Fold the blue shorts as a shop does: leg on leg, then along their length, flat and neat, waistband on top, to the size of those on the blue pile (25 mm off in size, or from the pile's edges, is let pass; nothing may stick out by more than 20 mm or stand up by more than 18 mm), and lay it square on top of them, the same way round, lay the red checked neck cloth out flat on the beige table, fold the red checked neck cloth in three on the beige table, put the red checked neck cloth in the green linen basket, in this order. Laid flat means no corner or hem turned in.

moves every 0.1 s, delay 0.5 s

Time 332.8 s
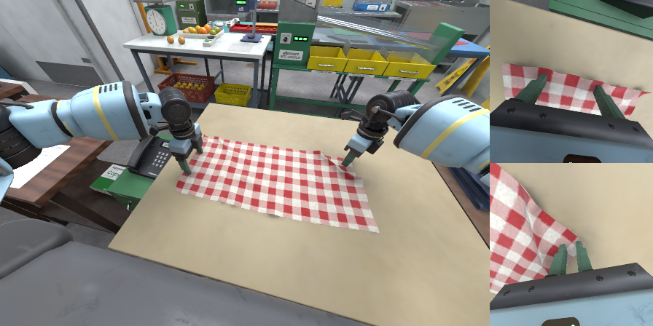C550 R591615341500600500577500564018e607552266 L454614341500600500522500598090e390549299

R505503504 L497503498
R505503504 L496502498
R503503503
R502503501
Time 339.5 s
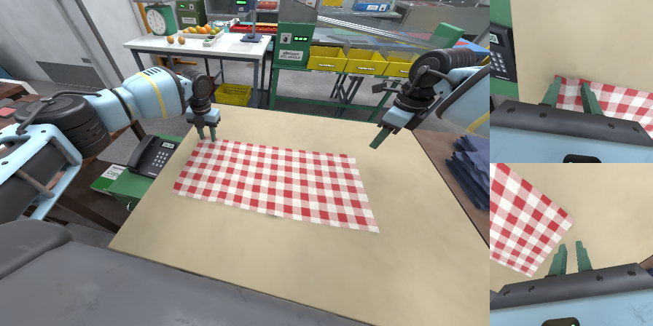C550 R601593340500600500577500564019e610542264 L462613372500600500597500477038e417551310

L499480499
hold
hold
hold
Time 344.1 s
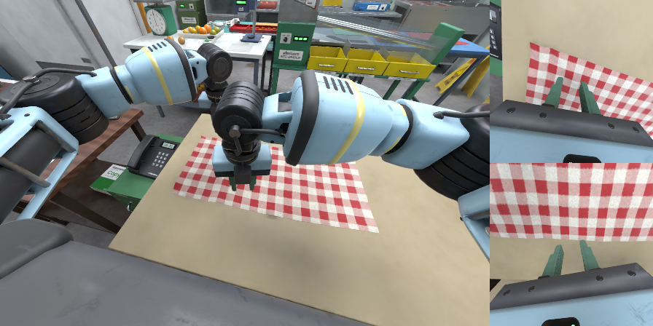C550 R493595302501600504600499500033e565541283 L481596361500600504599500490032e421544311

hold
hold
hold
R500500500 B500501500
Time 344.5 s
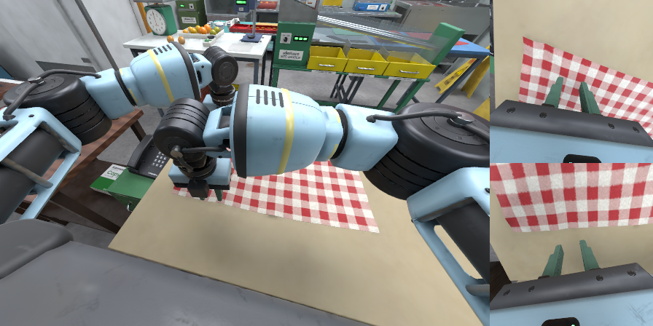C550 R478598298501600505600499492033e553541283 L483597359501600505600500491032e422544311

B500505498
B500512496
B501519494
B501524492
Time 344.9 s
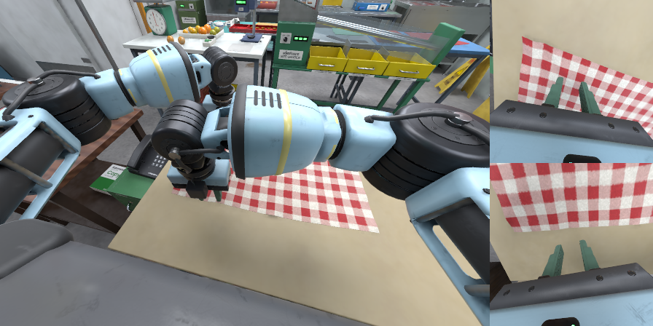C550 R478598298501600505600499492033e553541283 L483596359501600505600500491032e421544311

B502529491
B502532490
B502534489
B501535489
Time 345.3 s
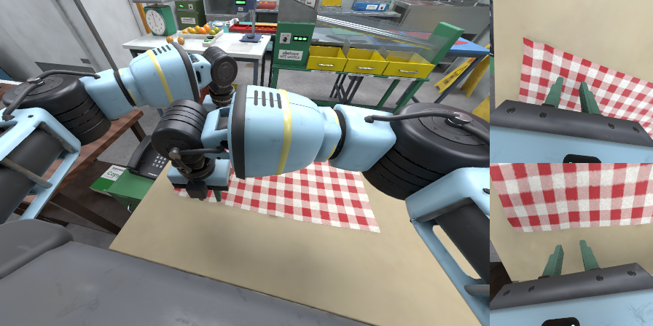C550 R478598298501600505600500492033e552541283 L483596359501600505600500491032e420544311

B501535489
B502534489
B502531490
B501527491
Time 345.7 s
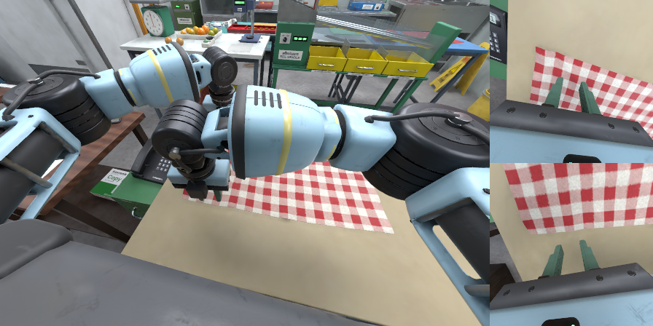C550 R478598298501600505600499492033e552541283 L483596359501600505600500491032e420544311

B501522492
L501500499 B501517494
B501511497
B500505499
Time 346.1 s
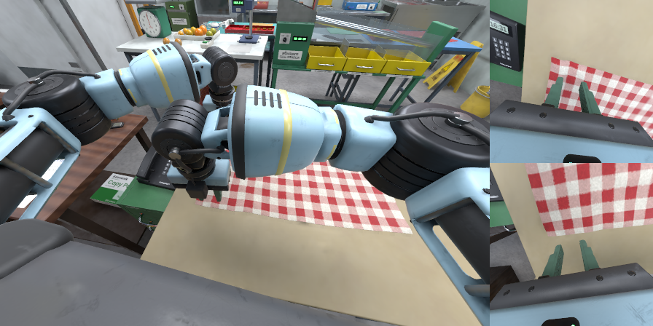C550 R478598298501600505600499492033e552541283 L483596359501600505600499491032e420544311

hold
hold
hold
hold
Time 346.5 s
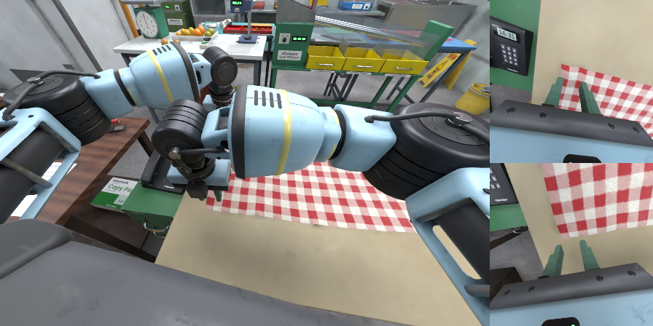C550 R478598298501600505600499492033e553541283 L483597359501600505600499491032e421544311

R500500500500493499500 L500500500500493499500
R500500499500486499500 L500500500500486499500
R500500499500483499500 L500500500500483499500
R500500500499482499500 L500500500500482499500
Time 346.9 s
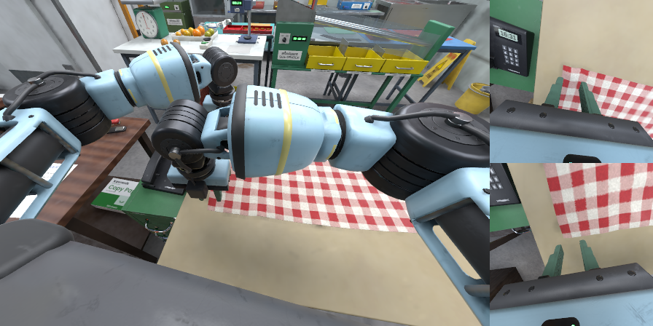C550 R478598298501600505600499492033e553541283 L483597359501600505600500491032e421544311

R500500500499482498500 L500501500500482499500
R500501499500483499500 L500501500500483499500
R500501499500483499500 L500500500500483498500
R500500500500483499500 L500500500500483498500
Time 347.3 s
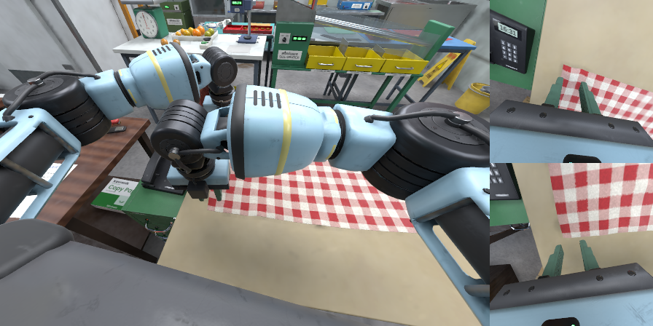C550 R478598298501600505600498505033e553541283 L483597359501600505600499504032e421544311

R500500500500483498500 L500501500500483499500e498498499
R500500500500483499500 L500501500499483499500
R500501500499483499500 L500500500499483499500
R500501500499483499500 L500501500500483499500
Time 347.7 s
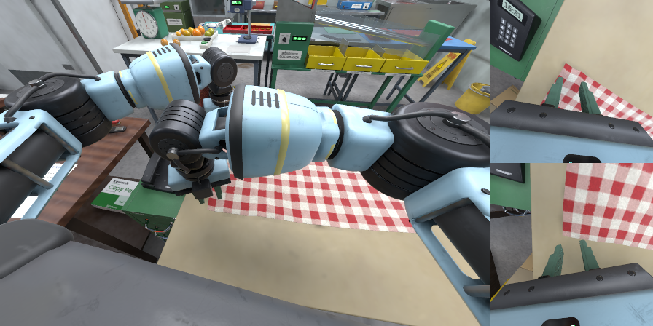C550 R478598298502600505595497531033e553541283 L483597359502600505595497530032e421545311

R500501499500483498500 L500501500500483499500
R500501499500483499500 L500501500500483498500
R500501500500483499500 L500500500500483498500
R500501500500483499500 L500501500500483499500
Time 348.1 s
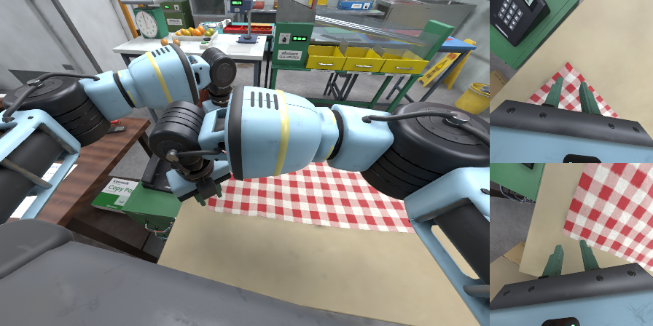C550 R478598298502600505584495554033e552541283 L483597359503600505585495553032e421545311

R500500500500483498500 L500501500500483499500e501497501
R500501500500483498500 L500501500500483499500
R500501500499483499500 L500500500500483499500
R500501500499483499500 L500502500500483499500
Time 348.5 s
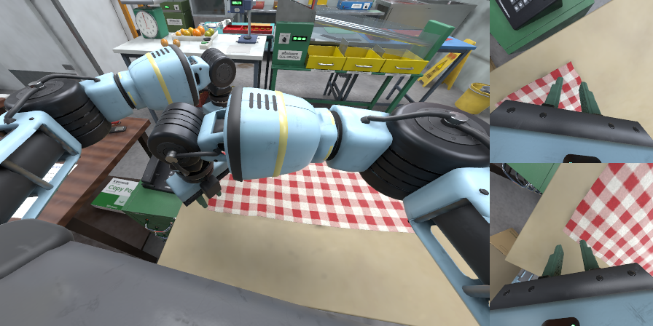C550 R478598298503600505567494574033e552541283 L483597359503600505568494573032e420546310

R501501500500483499500 L500502501500483498500
R500502500500483499500 L500502501500482498500
R500502500500483499500 L500501500500483499500
R500502500500483499500 L500501500500483499500
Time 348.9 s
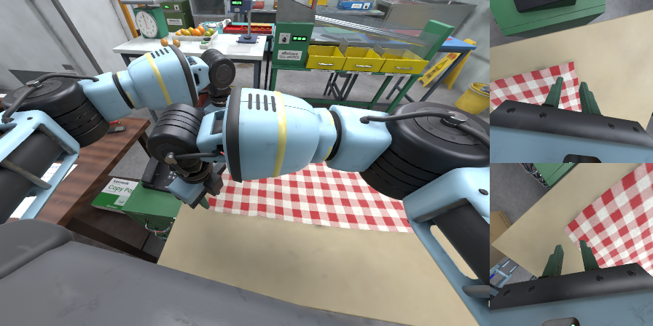C550 R478599298504600506546492588033e552541283 L483597359503600506547493588032e420545310

R500502500500483498500 L500501500500483499500
R500502500499483498500 L499502501500483499500
R500502500499483499500 L500502501500483498500e499498500
R501502500500483499500 L500502500500483498500
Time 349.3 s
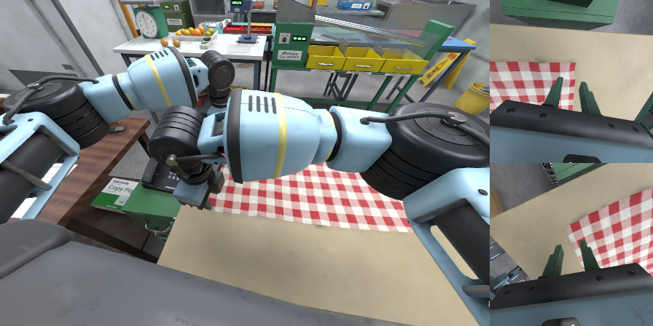C550 R478599298504600507522493597033e552541283 L483598359504600507523493597032e419546310

R501502500500483499500 L500502500500483499500
R500502500500483498500 L500503500499483499500
R500503500500483498500 L500503500499483499500
R500502500500483499500 L500502500500483499500
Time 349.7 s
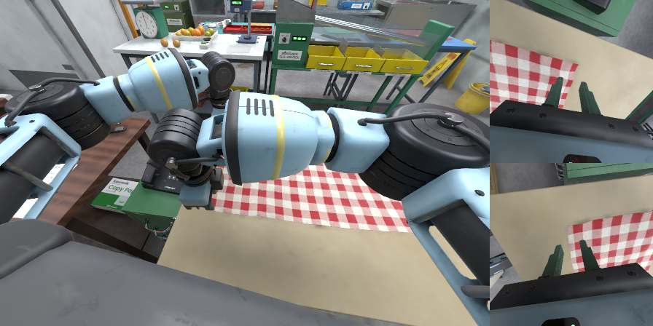C550 R478600298504600507497493600033e552542283 L483599360504600507497493600032e419546310

R500502501499483499500 L500502500500483499500
R500503501499483499500 L500503501500483498500
R499503500500483499500 L500504501500483498500
R500503500500483499500 L500503500500483499500
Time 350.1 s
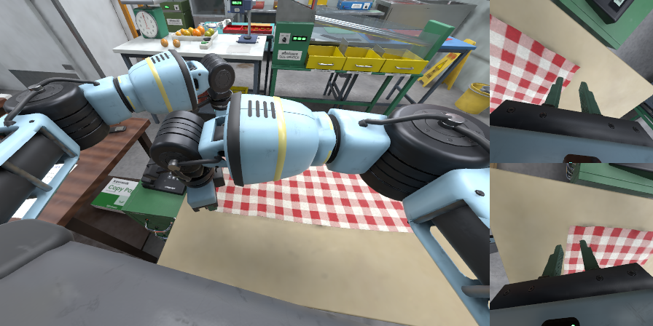C550 R478601298505600508471493596033e552542283 L483600360504600507472494596032e419547310

R500503500500483499500 L500503500500483499500e500498500
R500503501500483498500 L500503500500483499500
R500504501500483498500 L500503501500483499500
R500504500499483499500 L500504501500483499500
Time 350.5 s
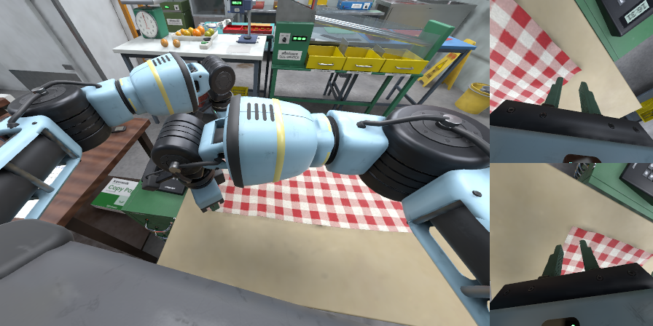C550 R478602298504600508448495585033e552542283 L483601360504600508448495586032e419548310

R500504500499483499500 L500504501500483498500
R500504500500483499500 L500504500500483498500
R500504500500483499500 L500504500500483499500
R500504501500484499500 L500504500500483499500
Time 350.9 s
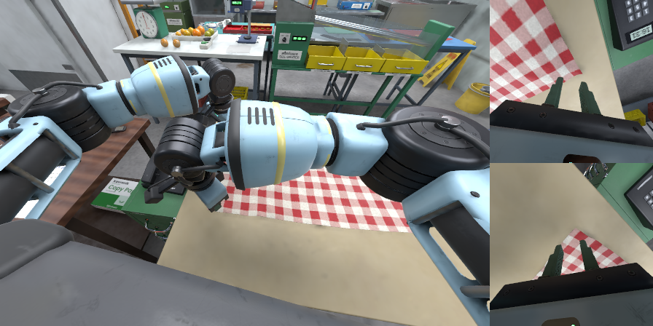C550 R478603298504599510428496569033e552543283 L483602360503600509428496569032e419548310

R500504501500483498500 L500504501500483499500
R500505501499483498500 L500505501500483498500
R500505500499483499500 L500505500500483498500e500501500
R500507501500485499500 L500507501500485499500e501500500
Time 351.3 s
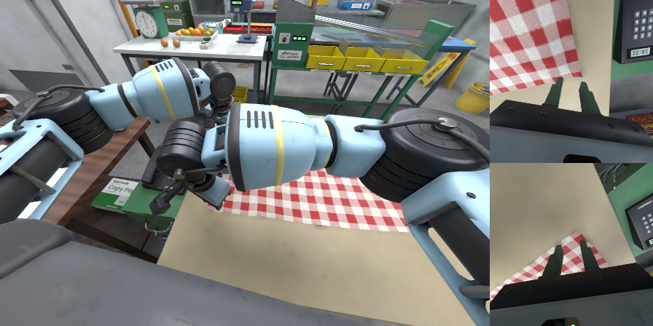C550 R478605298503599510413498548033e553543283 L483604360503599510413498549032e419550310

R500515502500491499500 L500514502500490500500
R500523502 L500522502
R500517502 L500517501
hold
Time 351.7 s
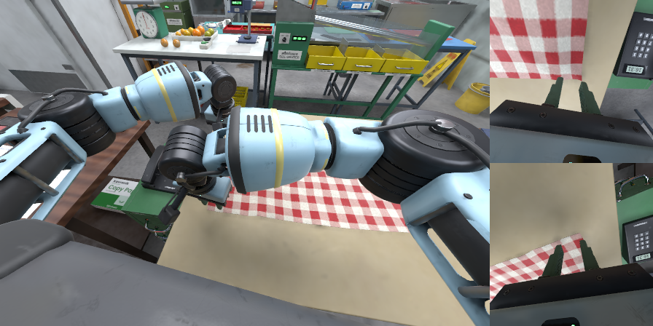C550 R478607298503599510403500525033e553544283 L483606360503599510403500525032e420551310

hold
hold
hold
R501501500 L500502501
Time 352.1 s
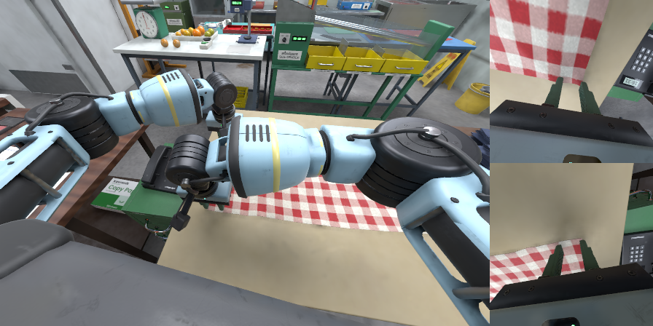C550 R478614299503599510401502514033e552548283 L483613361502599510401500513032e421554310

R501502500 L500503501
R500503500500500500497 L501504500
R500503500500500500509 L500505500
L500505500
hold
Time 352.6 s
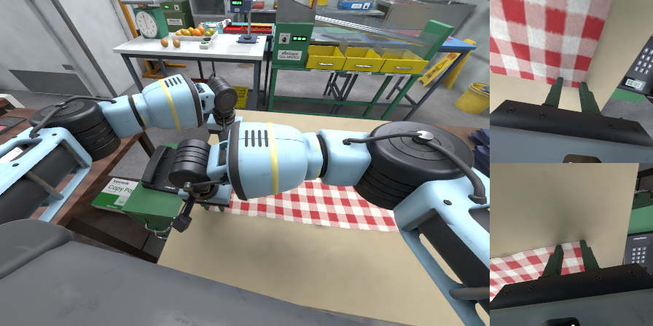C550 R478615299503599510401501514033e552548283 L483613361502599510401500513032e421554310

R500504500
hold
hold
R501504500500500500495 L500505500499500500495
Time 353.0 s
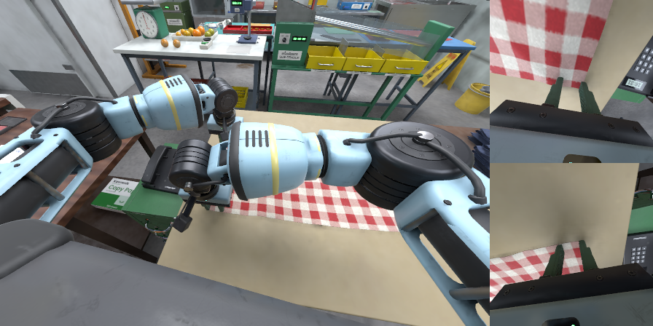C550 R478615299502599510401501514031e552548283 L483614362502599510401501513032e421554310

R501503500
R500503500500500500495 L500505500500500500495
hold
R500504501500500500495 L499504500500500500495
hold
R500503501500500500495 L500505500500500500495
hold
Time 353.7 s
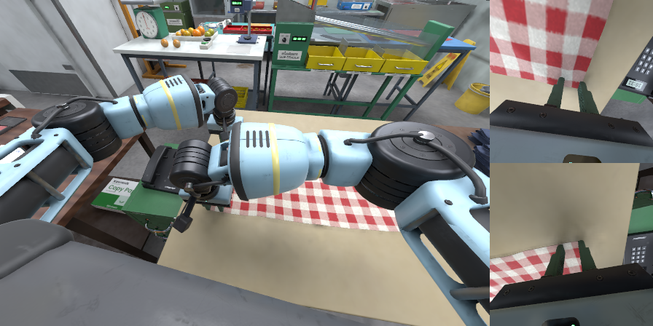C550 R478615299502599510401501514024e552548283 L483614361502600510401501513024e421555310

R500503500500500500495 L499505500499500500495
R500504500
R500504500500500500497 L499505500500500501496
hold
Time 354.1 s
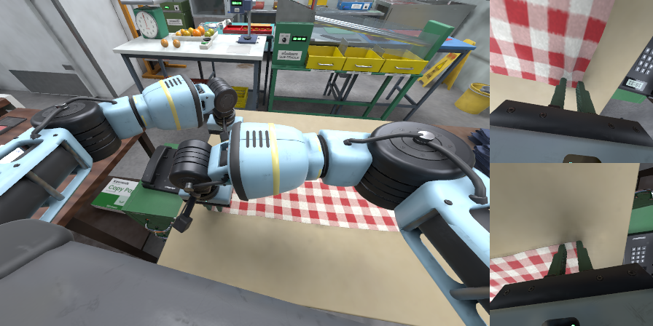C550 R478615299502599510401501514016e552548283 L483614361502599510401501513016e421555310

R500503501500500500497
hold
L499505500499500500497
R500504500 L499504500499500500497
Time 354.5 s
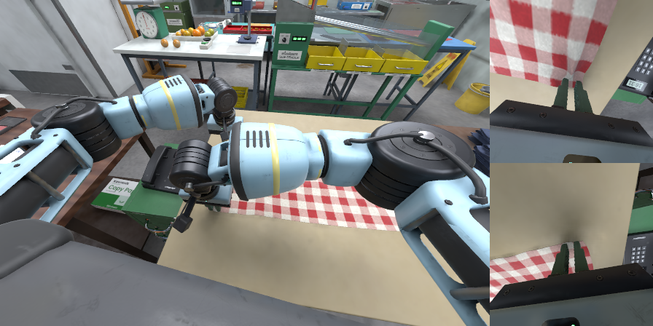C550 R478615299502599511401501514008e552548283 L483614361503599510401501513012e421555310

L499505500500500500497
L499505500500500500497
hold
L499505500500500500497
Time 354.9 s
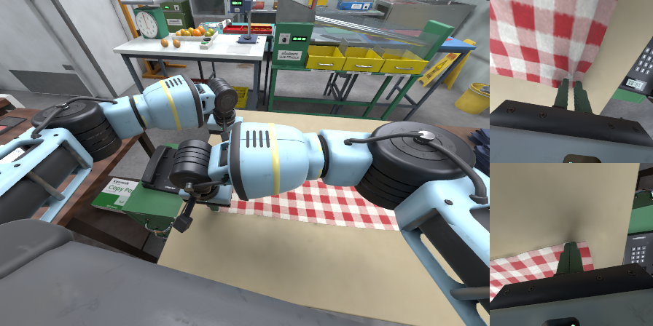C550 R478615299502599511401501514000e552548283 L483614361502599510401501513012e421555310

R500503500
L499505500499500501497
L499505500499500501497
R500504501 L500505500500500500497
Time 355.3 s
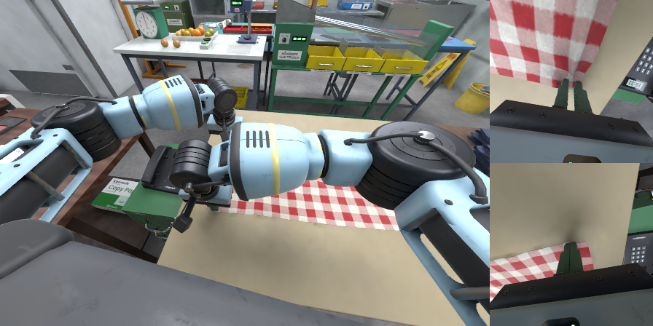C550 R478615299502599511401501514000e552548283 L483614361503599510401501513012e421555310

L499505500500500500497
L499504500500500500497
R500503500 L499505500499500500497
L499505500499500500497
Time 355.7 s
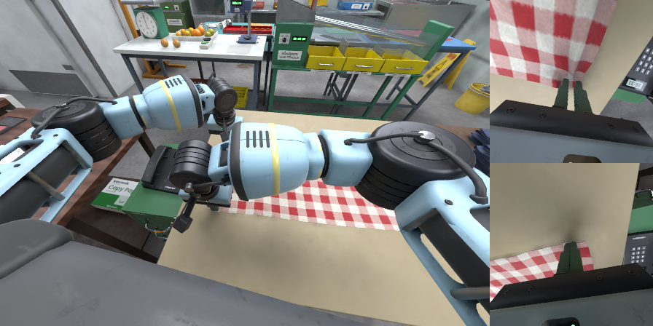C550 R478615299502599511401501514000e552548283 L483614361502599510401501513012e421555310

hold
R500504500
hold
hold
hold
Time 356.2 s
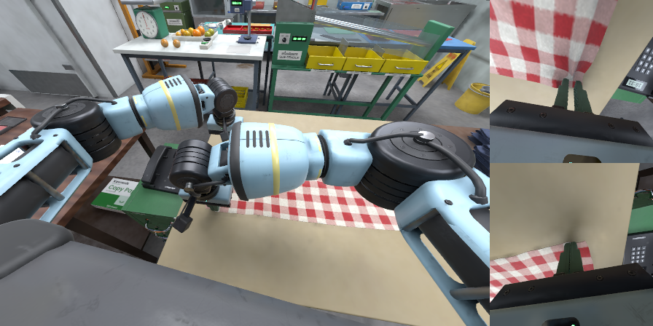C550 R478615299502599511401501514000e552548283 L483614361503599510401501513012e421555310

hold
R500503500
hold
R500504500
hold
hold
hold
hold
R500503500
hold
R500504500
hold
hold
hold
hold
hold
R500503500
hold
R500504500
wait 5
R500503500
hold
hold
R500498500498499500500 L500499499499500501490
R500493501496498500500 L500494498497499502500
R501489502496498501500 L500489498497499502500
R501489501496498501500 L501488497497499501500
R501490501496498501500 L501490495497498500500
R500494501 L500494496
hold
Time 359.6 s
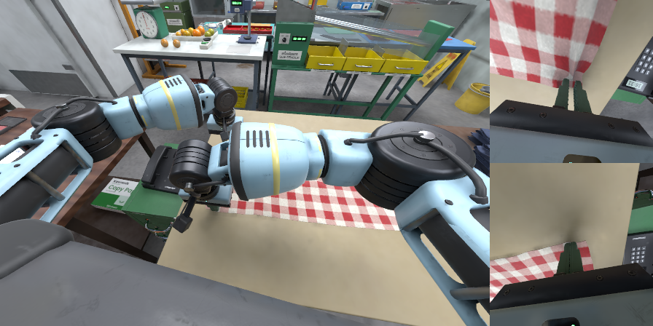C550 R478614299502600509401501513000e553548283 L483613361502600509401501513008e422554310

hold
R500500500 L500500500
R500500500500500500540 L500500500500500500538
R500499501500500500540 L501499498
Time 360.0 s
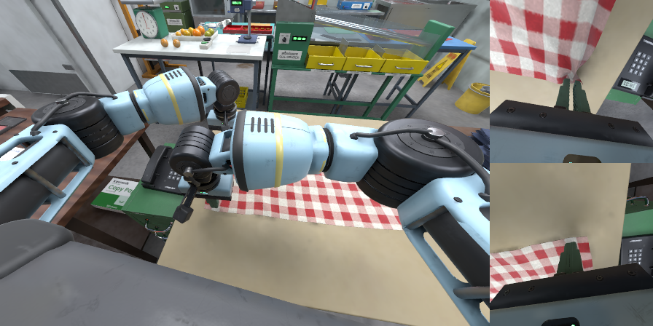C550 R479609300500600503401500510000e554547283 L484609359500600504401500511008e422552310

R500499501499499500540 L501499497499499500500
R501499501499499500528 L501499496498499500500
R501499501499500500500 L501499496
R501499501499500500500 L501499496499499500500
R500499501 L501498496498499500500
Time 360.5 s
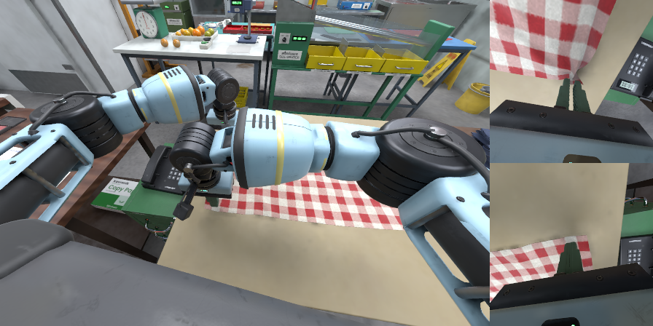C550 R479609300500600503401500510011e553546283 L484608359500600504401500511008e422552310

R500499502499499501500 L501498496
R500498502 L501499497499499500500
R501499501499500500500
hold
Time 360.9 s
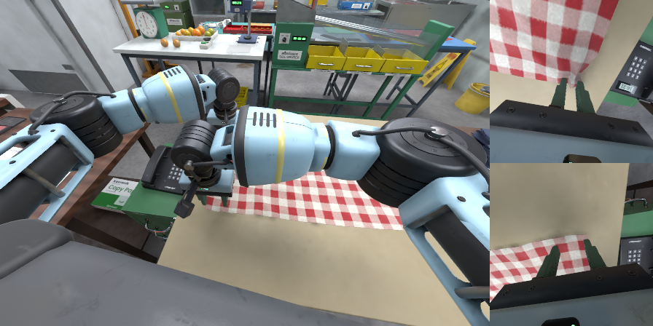C550 R479609300500600502400500510046e554546283 L484608357500600502400500510033e422552310

hold
hold
R500501500
R498504501 L497503503
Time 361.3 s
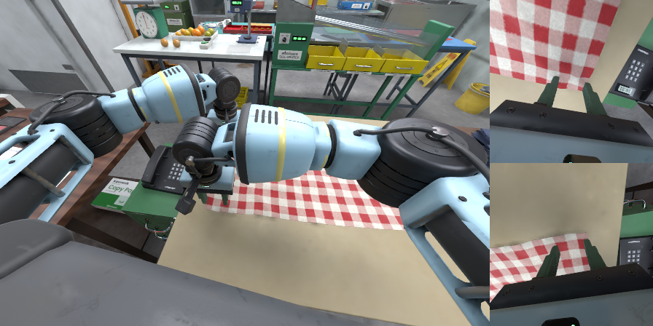C550 R479608301500600500400500509046e554547283 L484607356500600500400500508046e422552310

R497507501 L494507505500501501500
R497509501 L494510505
R498510501 L497510504
R500511501 L499510502
R500511500 L500509500
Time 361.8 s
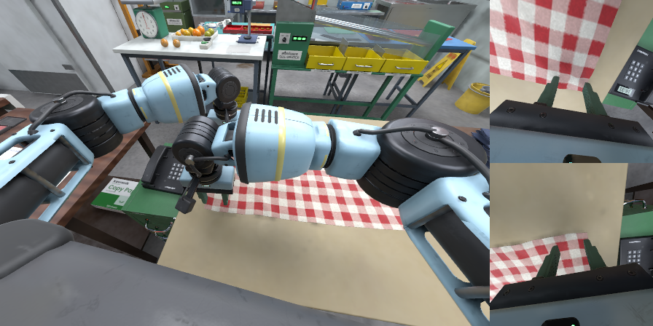C550 R479609301500600500400500509046e553547283 L484607356500600500400500508046e422552311

R500507500 L500506499
hold
R500500500
hold
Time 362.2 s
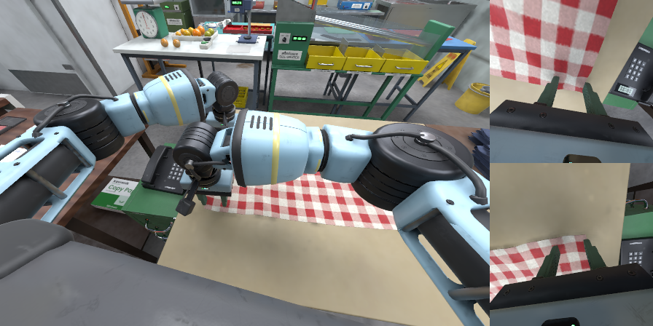C550 R478613302500600500400500509046e552549283 L482612358500600500400500509046e423554310

hold
R500501500 L500502500
R500503500 L500503500
R500504500 L500504500
R500504500 L500505500
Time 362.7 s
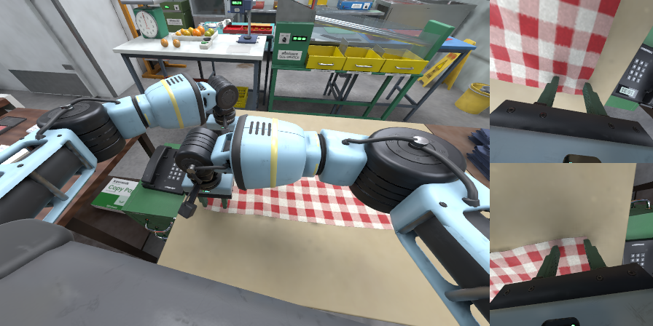C550 R478615301500600500400500509046e552550283 L482613358499600500400499509046e423555310

hold
hold
hold
L500504500
hold
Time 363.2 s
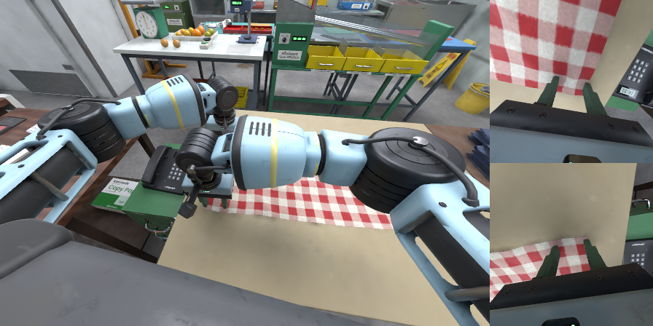C550 R478615302500600500400500509046e552550283 L482614358500600501400500509046e423556310

hold
R500504500500500500492 L500504500499500501492
hold
R500503500
R500503500500500500492 L499504501500500500492
hold
R500504501500500500492 L499504500500500501492
hold
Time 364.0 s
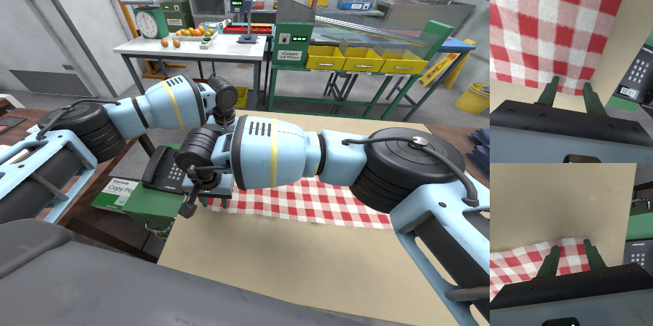C550 R478615302500600500400500509039e552550283 L483614358500600500400500509039e423556310

R500504500499500500492 L499504500499500501492
hold
R500503500500500500493 L499505500500500500493
hold
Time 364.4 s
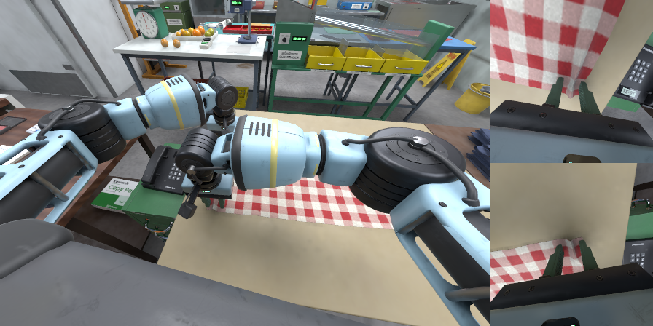C550 R478615302500600501400500509025e552550283 L483614358501600500400501509024e423556310

R500504501500500500497 L499504500499500501497
L499504500499500501500
R501504500500500500497 L500505500500500500497
L499505500500500500500
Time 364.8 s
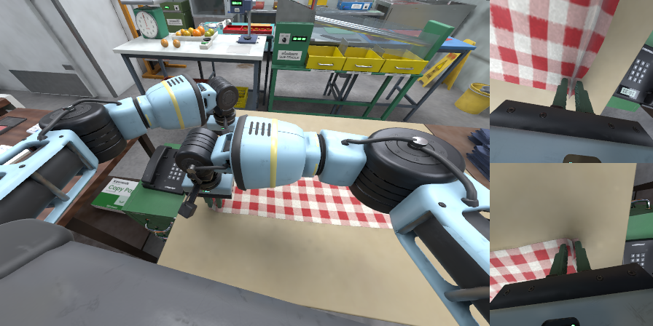C550 R478615302500600500400500509010e552550283 L483614358500600500400500509009e423556310

L499504500
R500503501
hold
hold
